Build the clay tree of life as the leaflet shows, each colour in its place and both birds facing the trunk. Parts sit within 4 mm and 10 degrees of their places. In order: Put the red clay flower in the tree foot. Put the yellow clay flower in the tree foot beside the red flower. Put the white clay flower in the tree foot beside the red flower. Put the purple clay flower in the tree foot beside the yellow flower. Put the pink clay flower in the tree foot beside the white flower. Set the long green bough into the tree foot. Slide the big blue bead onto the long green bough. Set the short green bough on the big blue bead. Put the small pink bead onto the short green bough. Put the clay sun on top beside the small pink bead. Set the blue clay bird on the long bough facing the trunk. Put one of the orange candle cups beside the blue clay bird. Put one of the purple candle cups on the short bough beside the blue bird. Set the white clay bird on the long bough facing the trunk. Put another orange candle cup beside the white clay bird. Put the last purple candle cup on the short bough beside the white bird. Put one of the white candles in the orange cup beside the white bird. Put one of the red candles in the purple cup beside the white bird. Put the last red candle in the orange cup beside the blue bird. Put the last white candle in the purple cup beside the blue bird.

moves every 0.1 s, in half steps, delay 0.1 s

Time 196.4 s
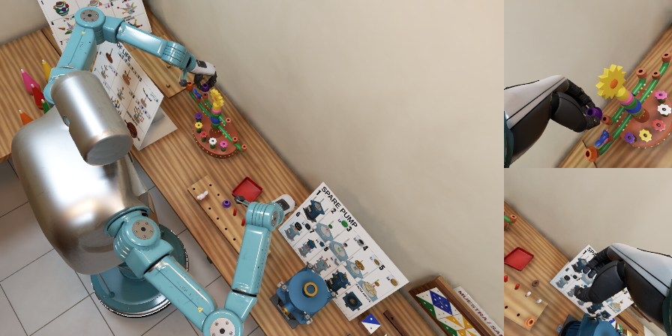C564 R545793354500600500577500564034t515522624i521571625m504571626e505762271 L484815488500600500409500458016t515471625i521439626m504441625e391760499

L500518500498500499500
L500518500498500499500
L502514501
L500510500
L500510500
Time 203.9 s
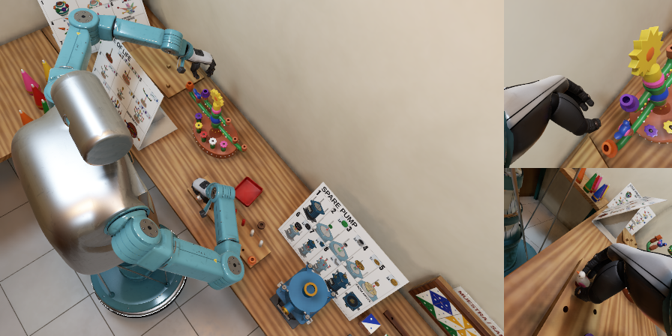C564 R484873400500600500437500578031t515524624i521570625m504570626e506807315 L481820505501600499409500458029t515475624i521431626m504431625e386762499

Rt500502500i500497500m500497500
Rt500504500i500495500m500494500
Ri500495500
Rt500503501i500495500m500494500
Rt500503501i500495500m500494500
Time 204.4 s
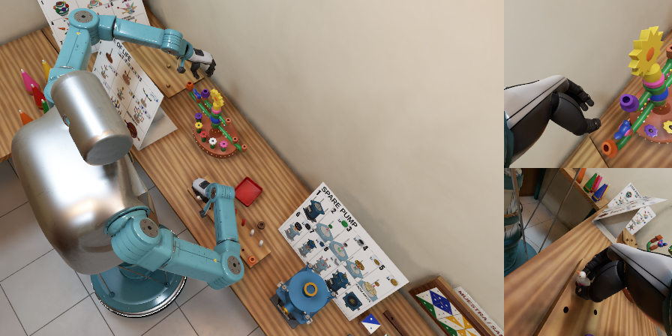C564 R484873400500600500437500578021t515528625i521564625m504563626e506807314 L481819505501600499409500458029t515475624i521431626m504431625e386762499

Rt500504500i500495500m500494500
Rt500501500m500499500
R501500498t500505499i500498499m500499499
Rt500508497i500496498m500498498
hold
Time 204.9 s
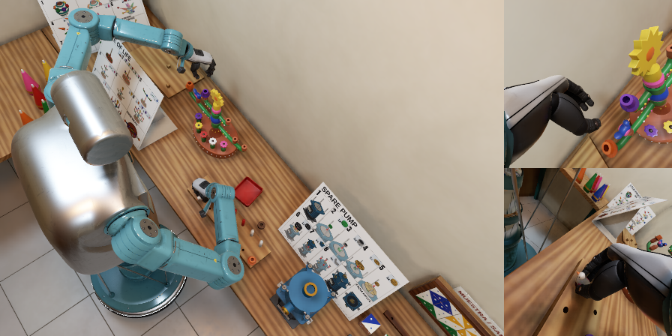C564 R484873400500600500437500578018t515529625i521562625m504561626e506807314 L481820505501600499409500458029t515475624i521431626m504431625e386762499

Rt500508498i500495499m500496499
hold
Rm500495499
R500496500
R500480500
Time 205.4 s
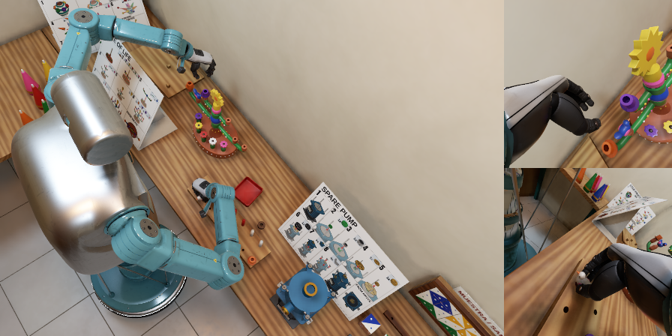C564 R484873400500600500437500578017t515529624i521561626m504561626e506807314 L481820505501600499409500458029t515475624i521431626m504431625e386762499

R502460501
R505446508500506500500
R509442515500514500500
R516450527500524500500
R520464536499530502500
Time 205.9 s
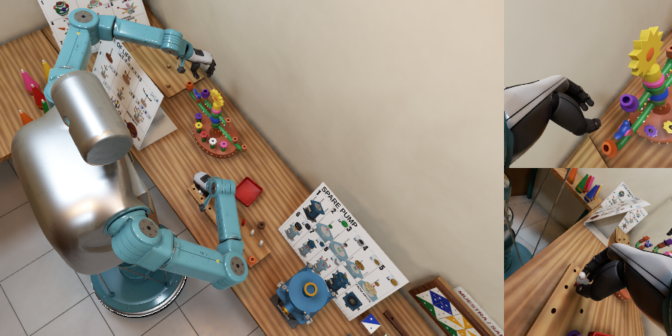C564 R487859404501600500448500585017t515529625i521561626m504561626e509803314 L481819505501600499409500458029t515475624i521431626m504431625e386762499

R524470541500534500500
R524472541500536500500
R524472541500536500500e502498523
R524474541500536500500e502500527
R526474542501536498500
